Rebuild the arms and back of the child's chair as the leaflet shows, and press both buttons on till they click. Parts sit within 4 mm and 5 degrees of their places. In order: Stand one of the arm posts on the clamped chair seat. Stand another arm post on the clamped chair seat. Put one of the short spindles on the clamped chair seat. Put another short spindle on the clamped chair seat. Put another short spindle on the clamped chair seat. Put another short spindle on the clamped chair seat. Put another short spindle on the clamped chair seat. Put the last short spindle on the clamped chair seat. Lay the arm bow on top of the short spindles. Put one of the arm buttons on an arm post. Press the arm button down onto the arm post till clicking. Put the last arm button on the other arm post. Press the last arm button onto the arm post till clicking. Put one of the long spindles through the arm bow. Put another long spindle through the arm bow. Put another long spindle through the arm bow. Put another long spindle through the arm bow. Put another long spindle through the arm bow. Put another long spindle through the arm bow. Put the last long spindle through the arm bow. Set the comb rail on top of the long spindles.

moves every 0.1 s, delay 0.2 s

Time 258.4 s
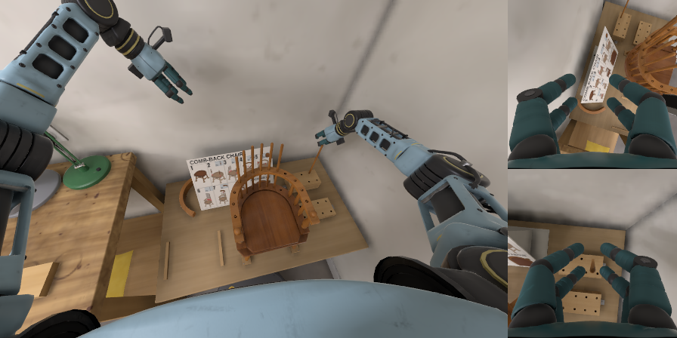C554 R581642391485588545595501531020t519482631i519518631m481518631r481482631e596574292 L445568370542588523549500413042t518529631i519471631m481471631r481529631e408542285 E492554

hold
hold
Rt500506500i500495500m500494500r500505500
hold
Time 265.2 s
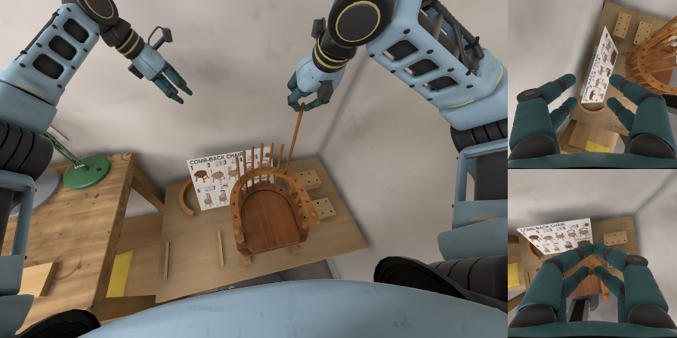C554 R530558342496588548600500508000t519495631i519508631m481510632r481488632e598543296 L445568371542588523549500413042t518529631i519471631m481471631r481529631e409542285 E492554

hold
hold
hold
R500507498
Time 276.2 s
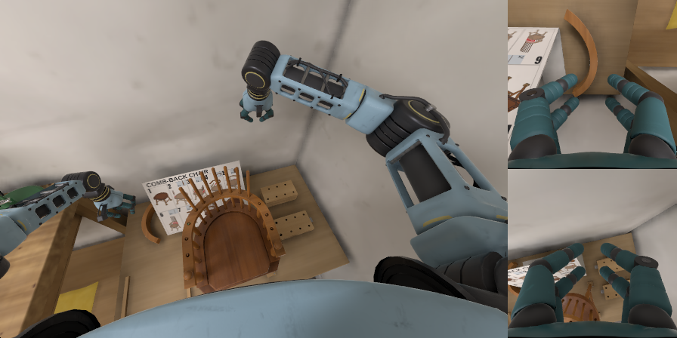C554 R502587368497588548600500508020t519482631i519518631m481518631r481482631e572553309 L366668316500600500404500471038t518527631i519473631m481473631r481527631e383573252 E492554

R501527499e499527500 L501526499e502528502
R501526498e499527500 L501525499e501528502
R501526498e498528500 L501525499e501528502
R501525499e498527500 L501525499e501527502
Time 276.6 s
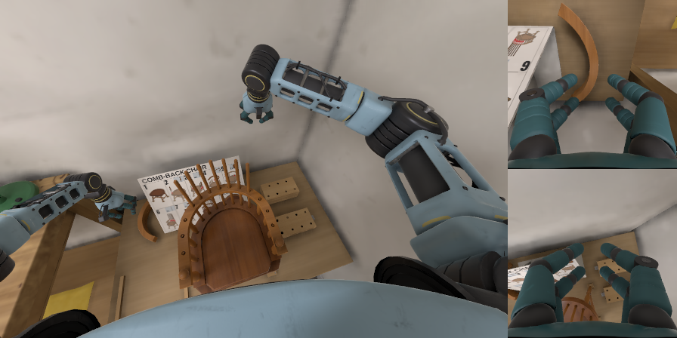C554 R502589368497588548600500508020t519482631i519518631m481518631r481482631e572554309 L366669316500600500404500471038t518527631i519473631m481473631r481527631e384574253 E492554

R501526499e499527500 L501525499e501527502
R501526499e499526500 L501525499e501528502
R501526499e499527500 L501525499e501528502
R502525499e499526500 L501524499e501527501
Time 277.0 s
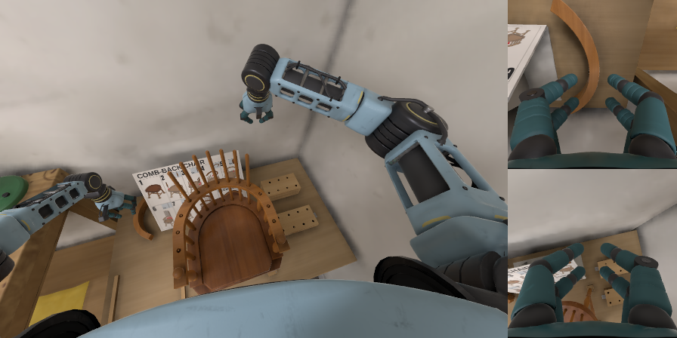C554 R502588368497588548600500508020t519482631i519518631m481518631r481482631e572554309 L366669316500600500404500471038t518527631i519473631m481473631r481527631e384574253 E492554

R502521499e498524500 L501521499e499525500
R501514499e498518501 L501514499e498519499
L501506499
hold
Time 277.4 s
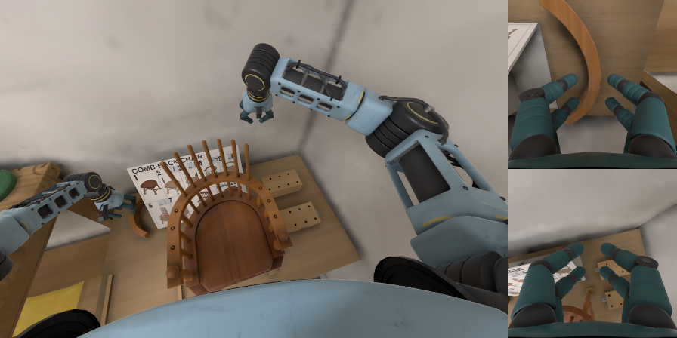C554 R502587368497588548600500508020t519482631i519518631m481518631r481482631e572553309 L366668316500600500404500471038t518527631i519473631m481473631r481527631e383573252 E492554

hold
hold
L501507498
L501515497500499500500
L501523497
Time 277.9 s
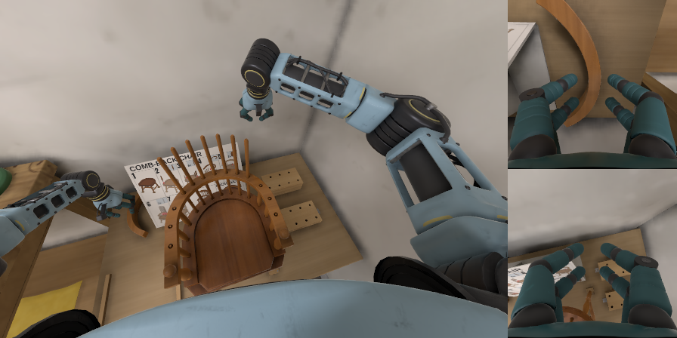C554 R502586368497588548600500508020t519482631i519518631m481518631r481482631e572552309 L366667316500600500404500471038t518527631i519473631m481473631r481527631e383573252 E492554

L501526498
L502526498
L501522499
L501514498
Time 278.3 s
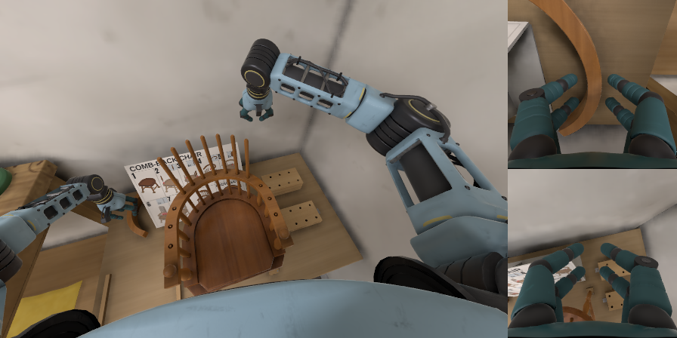C554 R502586368497588548600500508020t519482631i519518631m481518631r481482631e572552309 L366674315501600500405501470038t518527631i519473631m481473631r481527631e387577255 E492554

hold
L501501499
Lt500495500i500505500m500505500r500495500
hold
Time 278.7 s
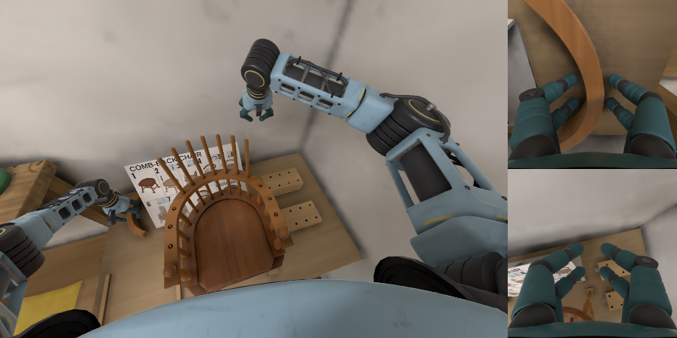C554 R502586368497588548600500508020t519482631i519518631m481518631r481482631e572552309 L366679315501600500405500470038t518527631i519473631m481473631r481527631e389580256 E492554

Lt500495500i500505500m500505500r500495500
Lt500495500i500505500m500505500r500495500
Lt500495500i500505500m500505500r500495500
Lt500495500i500505500m500505500r500495500
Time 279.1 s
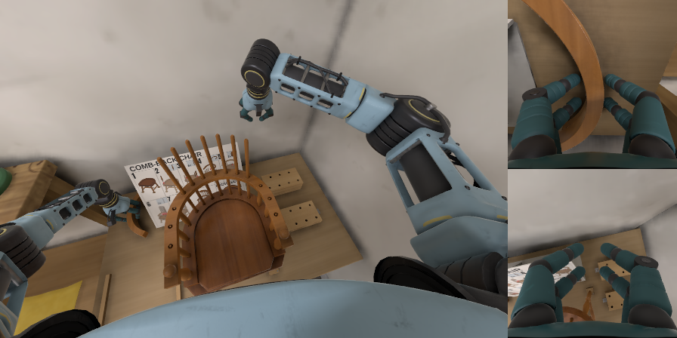C554 R502586368497588548600500508020t519482631i519518631m481518631r481482631e572552309 L366679315500600500405500470028t518522631i519478631m481478631r481522631e389580257 E492554

Lt500501500i500505500m500505500r500495500
Lt500501500i500505500m500505500r500495500
Lt500495499i500506498m500506498r500493498
Lt500484494i500521491m500520491r500478490
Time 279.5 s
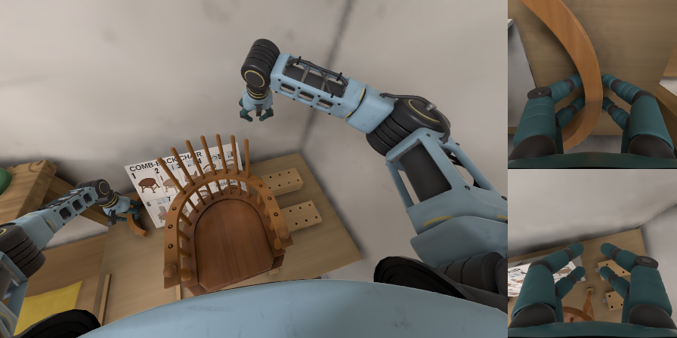C554 R502586368497588548600500508020t519482631i519518631m481518631r481482631e572552309 L366679315500600500405500470021t518520631i519483632m481483631r481518632e389580257 E492554

Lt500476489i500533481m500532481r500466480
Lt500475487i500537477m500536477r500462476
Lr500464477
hold
L501497499
L501492499i500536477r500464478
L501485499
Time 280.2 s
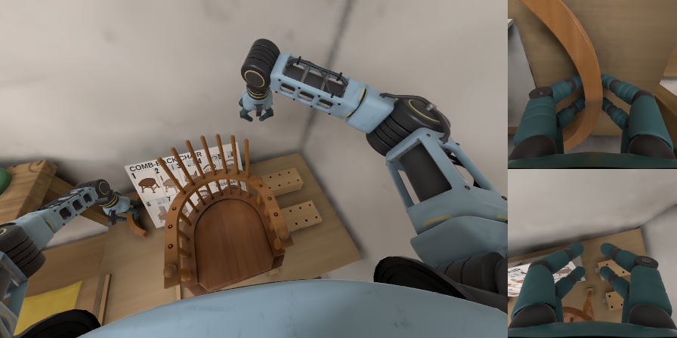C554 R502586368497588548600500508020t519482631i519518631m481518631r481482631e572552309 L366679315500600500405500470015t519516630i519484631m481484630r481516631e389580256 E492554

L501479499
L501477500
L501482499
L501489499
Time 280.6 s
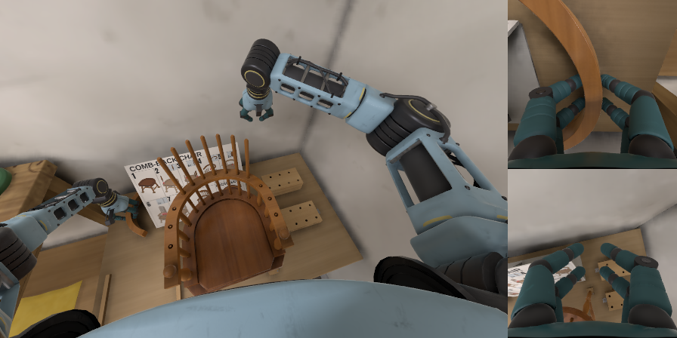C554 R502586368497588548600500508020t519482631i519518631m481518631r481482631e572552309 L366675315500600500405500470015t519516630i519484631m481484631r481516631e386577254 E492554

hold
hold
hold
L501487499
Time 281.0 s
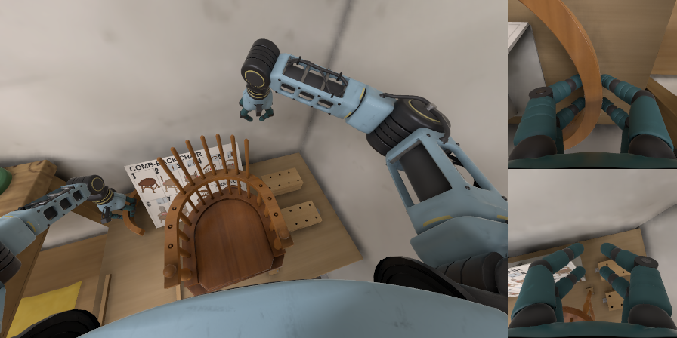C554 R502586368497588548600500508020t519482631i519518631m481518631r481482631e572552309 L366672315500600500405500470015t519516630i519484631m481484631r481516631e385575253 E492554

L501475499
L501457499
L501443499
L501432499e483468482
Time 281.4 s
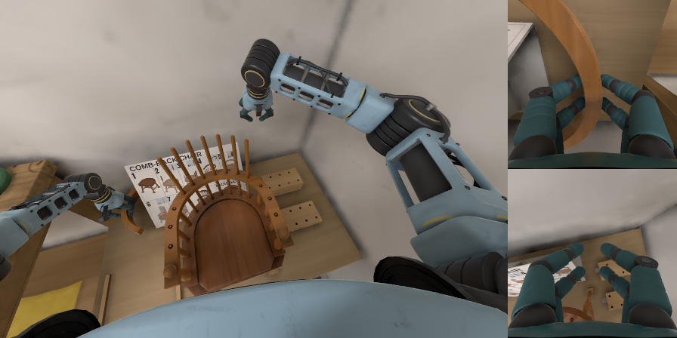C554 R502586368497588548600500508020t519482631i519518631m481518631r481482631e572552309 L366667315500600500405500470015t519516630i519484631m481484631r481516631e384574252 E492554

L501427499e486469482
L501425499e489471483
L502425499e491474487
L505424500499501499500
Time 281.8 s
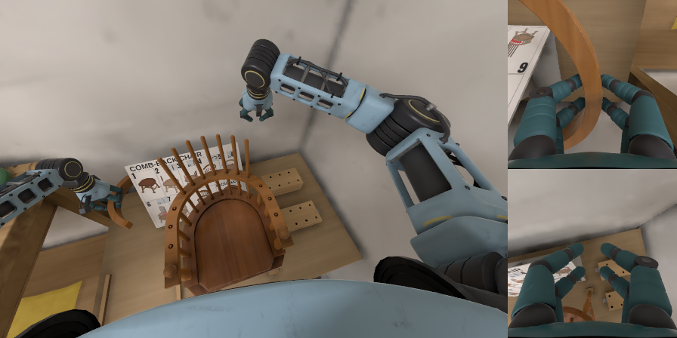C554 R502587368497588548600500508020t519482631i519518631m481518631r481482631e572552309 L366644315500600500405500470015t519516630i519484631m481484631r481516631e377562243 E492554

L508425501499503499500
L513425503500505499500
L518427504500507500500
L525429506500510500500
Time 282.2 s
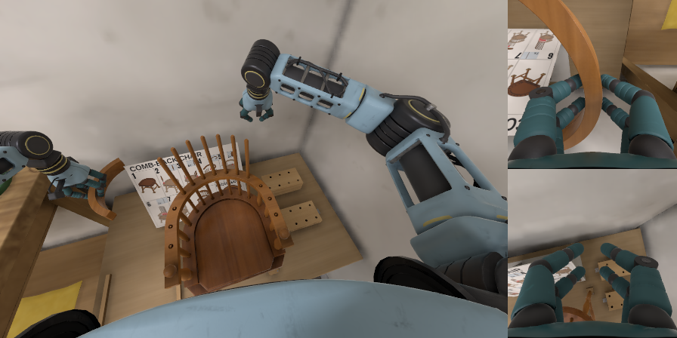C554 R502586368497588548600500508020t519482631i519518631m481518631r481482631e572552309 L368619316500600500404500472015t519516630i519484631m481484631r481516631e375555240 E492554

L532432509499513500500
L540437512499517500500
L546443514499520500500
L553451516500523499500
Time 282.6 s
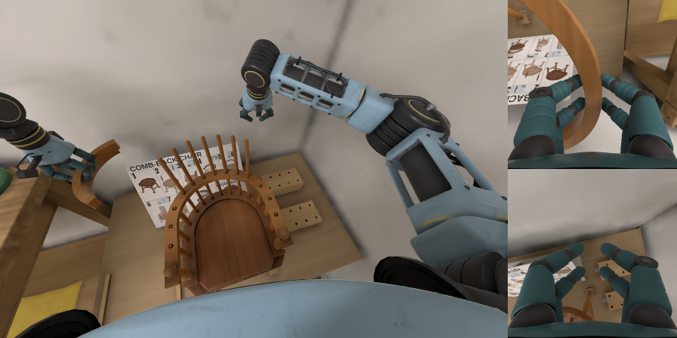C554 R502586368497588548600500508020t519482631i519518631m481518631r481482631e572552309 L377597319500600501401500485015t519516630i519484631m481484631r481516631e375551242 E492554

L558457517500524499500
L560463517500525499500e514490537
L561466515500525500500e517489536
L561468512500526500500e518485534
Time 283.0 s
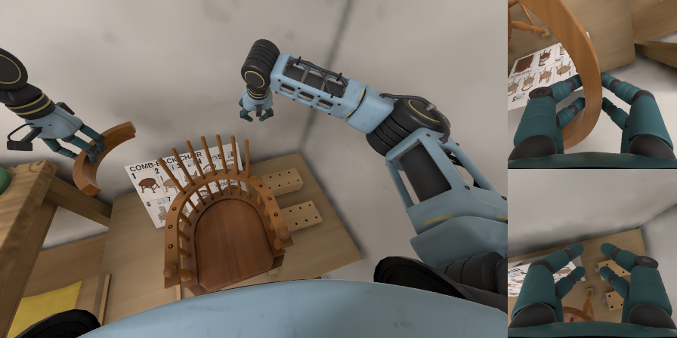C554 R502587368497588548600500508020t519482631i519518631m481518631r481482631e572552309 L394583324500600500401500511015t519516630i519484631m481484631r481516631e378549252 E492554

L561470508500526500500e518480530
L561470504500526500500e518473525
L561470501500525499500e520469524
L560469497500525499500e520467520
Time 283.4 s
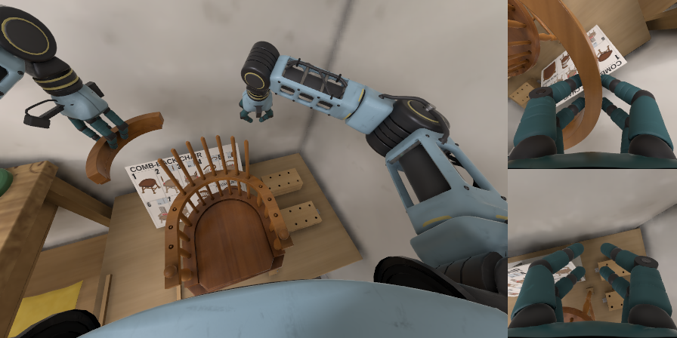C554 R502587368497588548600500508020t519482631i519518631m481518631r481482631e572553308 L414573328500600500408500540015t519516630i519484631m481484631r481516631e384543262 E492554

L560469494500525499500e522470520
L560469490500526499500e523469517
L560470487500526499500e524471516
L560470484500526499500e526468513
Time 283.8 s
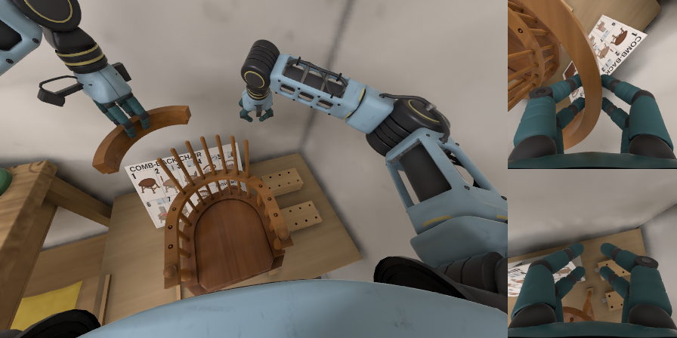C554 R502587368497588548600500508020t519482631i519518631m481518631r481482631e571552309 L433563327500600500423500564015t519515630i519484631m481484631r481516631e390533268 E492554

L560470482500525499500t500477489i500537476m500536477r500465479e528471514
L560470480500525499500e530470512
L560471479500525499500e532471511
L558476480500525499500e533476511
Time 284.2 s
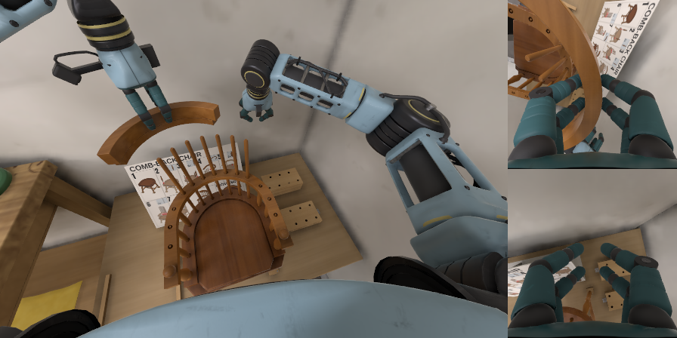C554 R502587368497588548600500508020t519482631i519518631m481518631r481482631e571552309 L453554322500600500445500583015t519516630i519484631m481484631r481516631e399522272 E492554

L554484481500523499500e531484512
R501499499 L539498486500516499500
L523510491500509499500
L509512496500504499500
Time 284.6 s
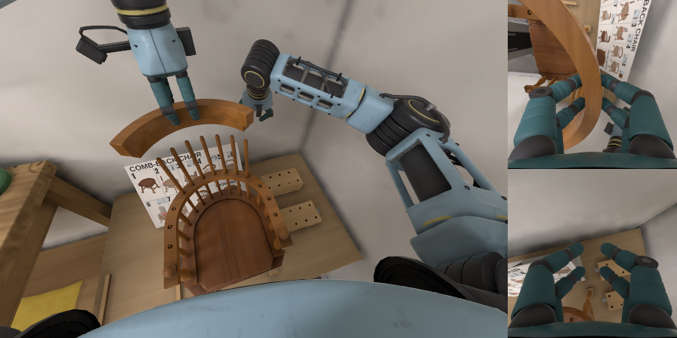C554 R502587368496588548600500508020t519482631i519518631m481518631r481482631e571552309 L470548316500600500468500595015t519516630i519484631m481484631r481516631e408516276 E492554

L502508498
hold
hold
hold
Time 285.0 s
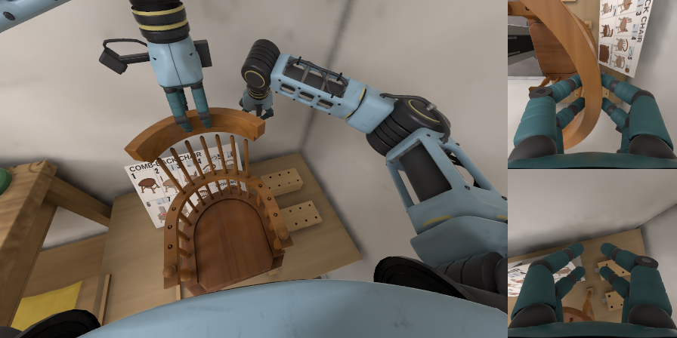C554 R502587368496588548600500508020t519482631i519518631m481518631r481482631e572552308 L472551315501600500471500596015t519516630i519484631m481484631r481516631e409517277 E492554

hold
hold
hold
L499500499
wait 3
L500499498
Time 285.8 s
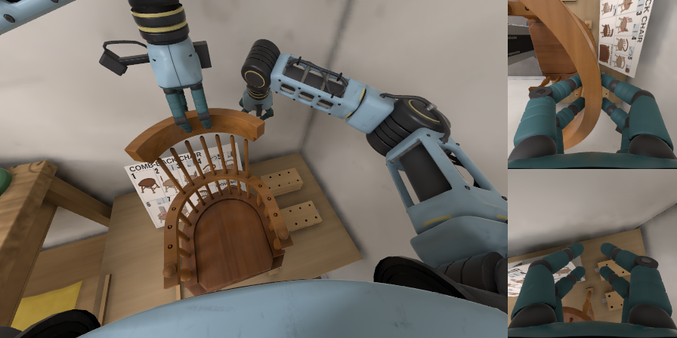C554 R502587368496588548600500508020t519482631i519518631m481518631r481482631e571552309 L472552315501600500471500596015t519516630i519484631m481484631r481516631e409517277 E492554

L500501498499500500500
L499503497
L499505497498499500500
L499506497
L499506498
L499507498
